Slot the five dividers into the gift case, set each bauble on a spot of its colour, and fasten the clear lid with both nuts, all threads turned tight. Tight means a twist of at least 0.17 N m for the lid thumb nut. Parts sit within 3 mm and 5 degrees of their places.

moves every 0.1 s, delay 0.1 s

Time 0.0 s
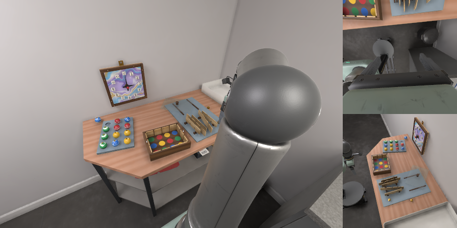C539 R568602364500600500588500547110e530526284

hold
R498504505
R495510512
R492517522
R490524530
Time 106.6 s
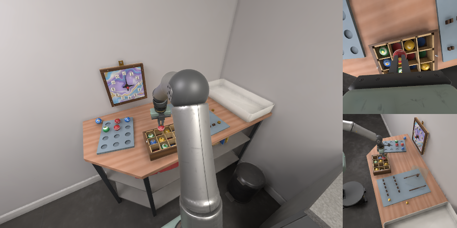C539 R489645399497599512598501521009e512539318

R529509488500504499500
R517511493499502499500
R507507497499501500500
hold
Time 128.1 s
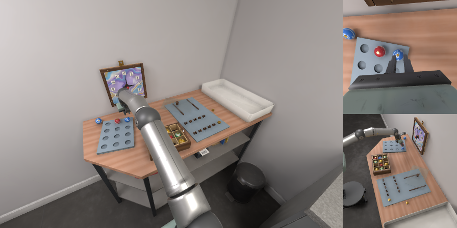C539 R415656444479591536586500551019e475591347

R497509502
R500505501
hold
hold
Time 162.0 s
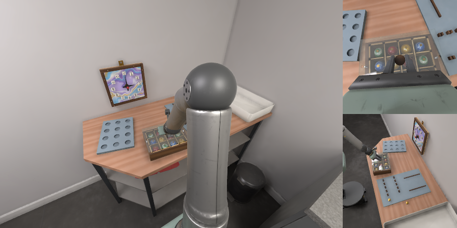C539 R491651394480577561595500531028e518533307

hold
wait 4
R500502499
R500506499500499501500
R500507499
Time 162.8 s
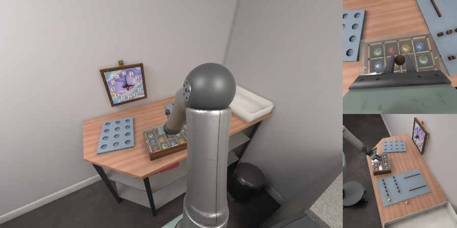C539 R491652394480577561595500531028e519533309

R500507499
R500507499
R500506500
R500503500
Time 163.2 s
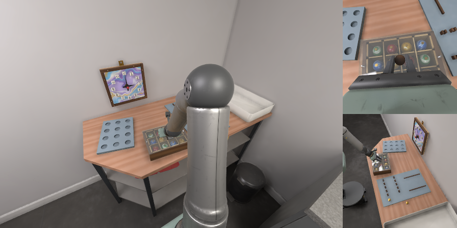C539 R491656393479577561595501532028e519535311

hold
hold
hold
R500500500500500500518
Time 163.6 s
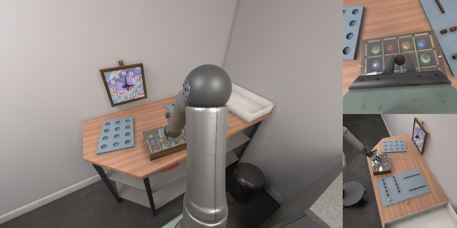C539 R491656394481576562595499531028e517535311

hold
hold
hold
R500499500
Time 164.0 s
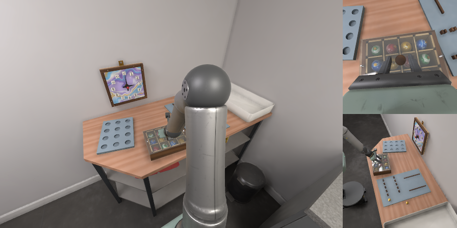C539 R491656393480576561595500532046e518535311

R500491500
R500483500
R502483501499501500500
R508487504
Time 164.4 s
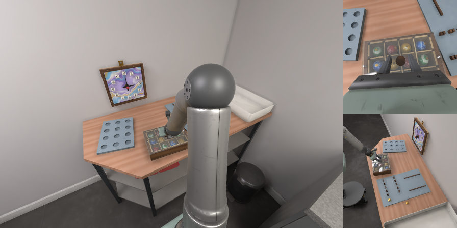C539 R491651394480576561595500531046e519532307

R520492509497503499500
R532495514495505499500
R540498519493507498500
R547499522492508498500
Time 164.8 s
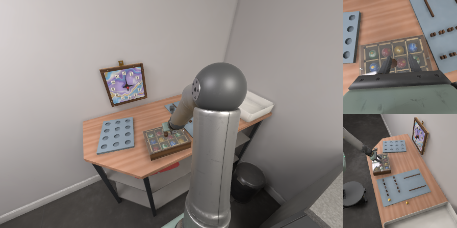C539 R501648398484580558597501526046e526533307

R548500522492507498500
R550501521492507498500
R548501521492508499500
R548501522492508499493
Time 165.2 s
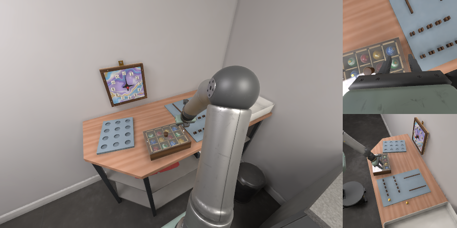C539 R523648408493587548599501514046e535537313

R549501522492508499500
R548501522493508499500
R548501521493508499500e519518519
R547501521492508500500
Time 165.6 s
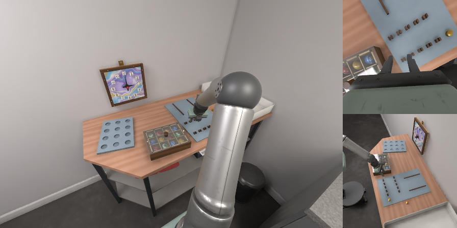C539 R544648417499592538600500502039e543544321

R548501521492508500500
R547501522492508500500
R547501522492508500500
R547502521492508501500
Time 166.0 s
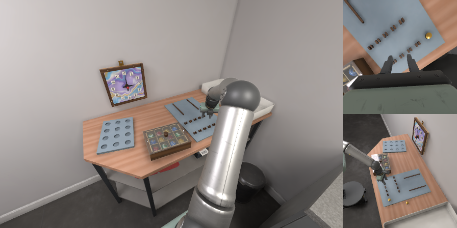C539 R568649428502597524599500488039e550556332

R547505521493508501500
R545510521493507501500
R538518518494506501500
R530525514496505500500
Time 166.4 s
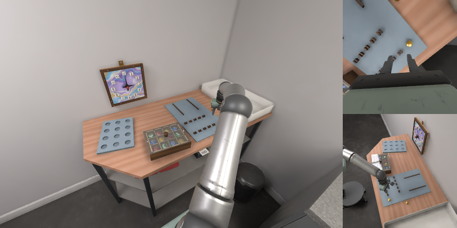C539 R587654436502599512597501478039e557578345

R519527509498503500500
R508526505499501500500
R503520502
R501513501
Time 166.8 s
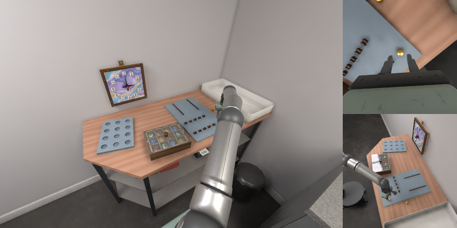C539 R592664439502600510597501475039e559591350

R500505500
hold
R500500500
hold
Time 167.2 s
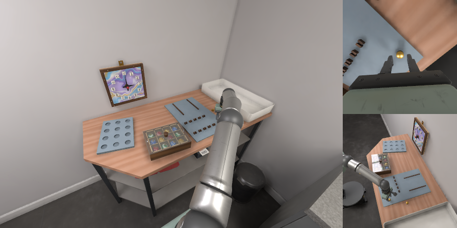C539 R592666439502599510597500475039e559591350

hold
hold
hold
R500508501
R500516501500499500500
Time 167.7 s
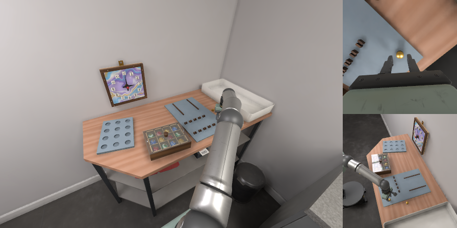C539 R592667439502599510597500475039e560592350

R500518501
R501514501
R500508500
R500503500
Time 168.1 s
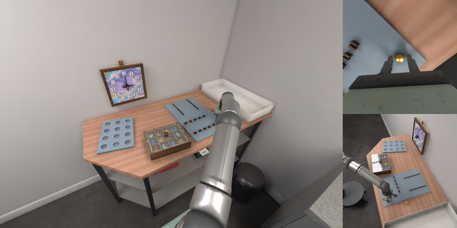C539 R592674439502599510597500476039e560595351

hold
R500500500500500500461
hold
hold
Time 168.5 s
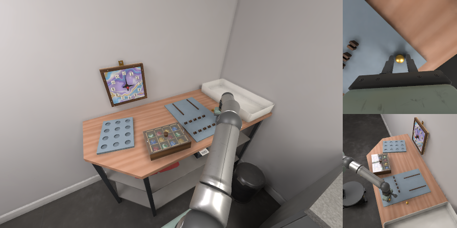C539 R592674439502599510597500476024e560595351

hold
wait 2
R500490500
R499477500
R496464498
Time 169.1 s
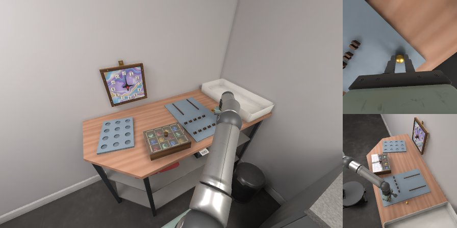C539 R592667439502599510597500476024e559593350

R490456495
R480457491
R471465487
R462476483e486455481
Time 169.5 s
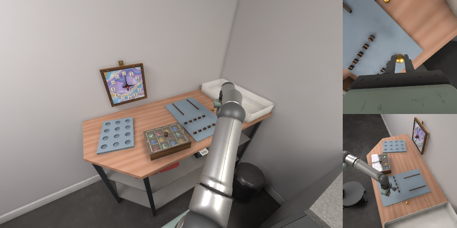C539 R582650435503599510597500476024e555576345

R456485480
R453493478
R452498478
R451500478
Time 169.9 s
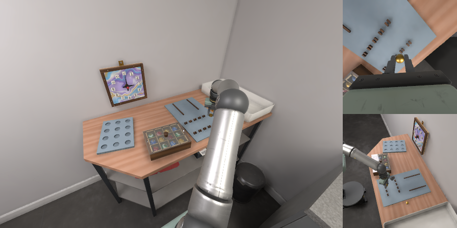C539 R561648425503599510597500476024e546559336

R451500478
R452500478
R452500478
R452500478500499500500
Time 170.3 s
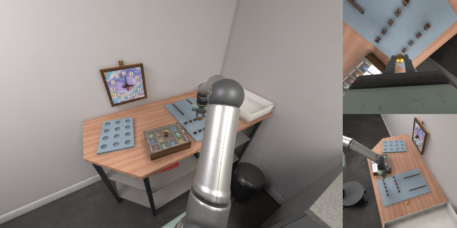C539 R539648415503599510597500476024e536549330

R452500478
R452500478
R452499479e483489488
R451499478
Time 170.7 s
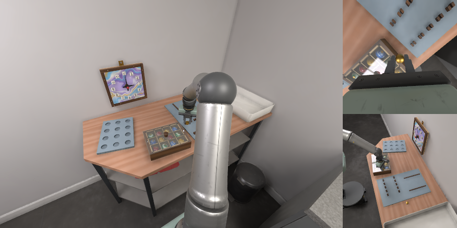C539 R521648407503599511597500477024e527542324

R452500478
R451500478
R452500479
R452500478
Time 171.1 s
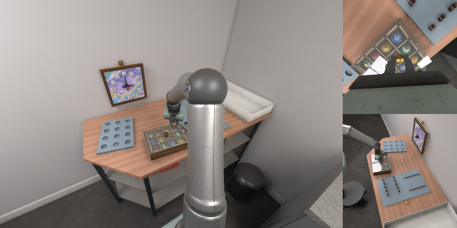C539 R497648396503599511597500477024e518539319

R451500478
R451500478
R452501478
R454502479
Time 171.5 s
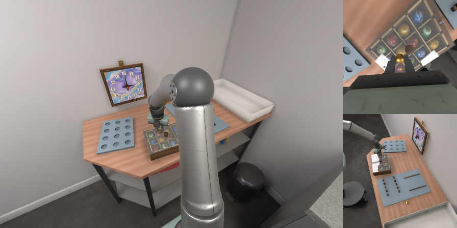C539 R478648388503599511597500477024e509537315

R457504481499499501500
R468508486e490504503
R481511491500500500500e493504505
R492511496
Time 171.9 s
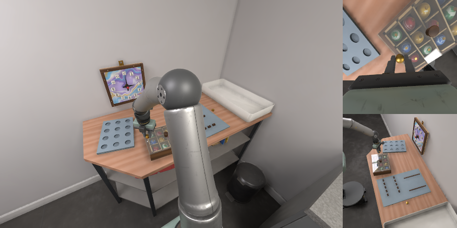C539 R464651381502599510597500477024e503539316

R497510499
R500506500
hold
hold
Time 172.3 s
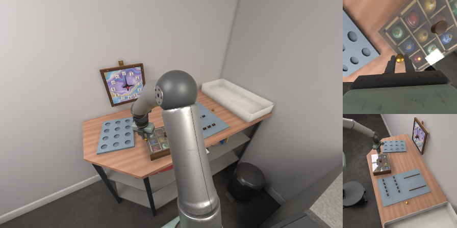C539 R463654381502599510597500477024e503539317

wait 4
R500504501
R500509501
R500510500
R500507500
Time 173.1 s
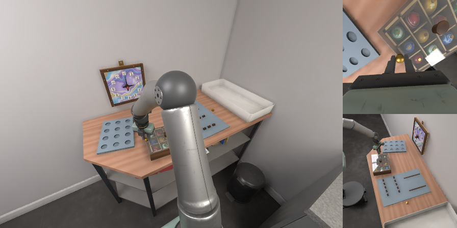C539 R463657381502599510597500477024e502541318

R500504500
hold
hold
R500501499
R500498499
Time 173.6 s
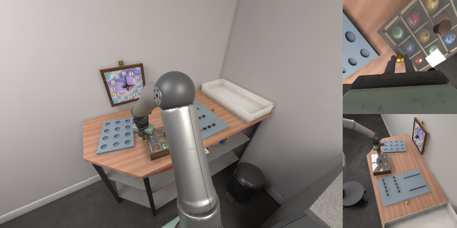C539 R463657381502599510597500477024e502541318

R500499499
R501501499
R501504500
R500504500
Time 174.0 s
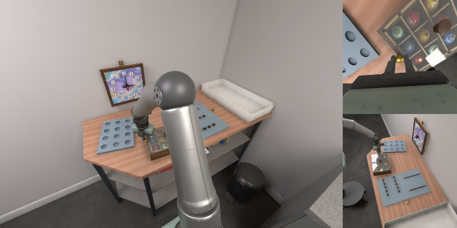C539 R463657381502599510597500477024e502540318

hold
hold
R501501501
R501498502
R501499502
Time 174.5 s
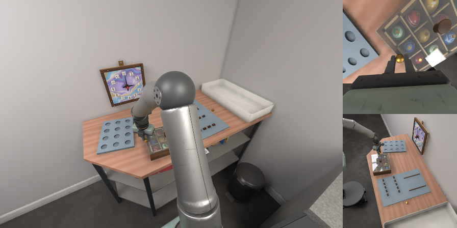C539 R463657381502599510597500477024e502540318

R500501501
R500503501
R500504500
R500504500
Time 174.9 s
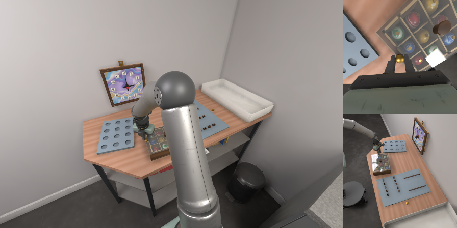C539 R463657382502599510597500477024e502541319

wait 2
R499501500
R498498499
R498499499
R500501500
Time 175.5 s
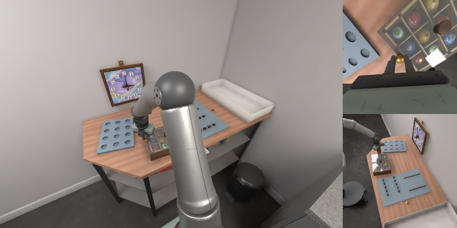C539 R462656381502599510597500477024e502541318

R500504501
R500504500
hold
hold
R502501499
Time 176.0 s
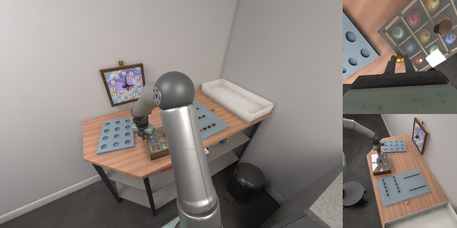C539 R462657381502599510597500477024e501541318

R503498499
R502499500
R500502500
R500504500
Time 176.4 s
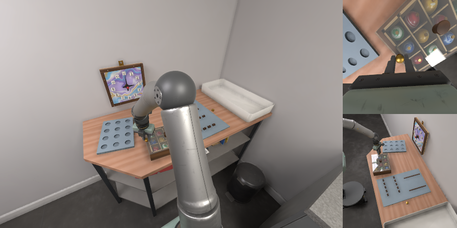C539 R463657381502599510597500477024e502540318

R500504500
hold
hold
R499501498
R499498497
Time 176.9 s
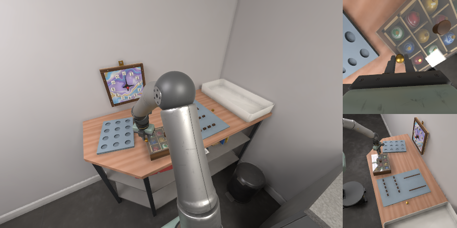C539 R463657381502599510597500477024e502540318

R499499497
R500501499
R500504500
R500504500
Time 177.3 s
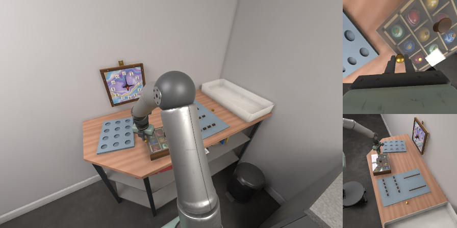C539 R463657380502599510597500477024e501540318

hold
hold
R500502502
R500501503
R501499504
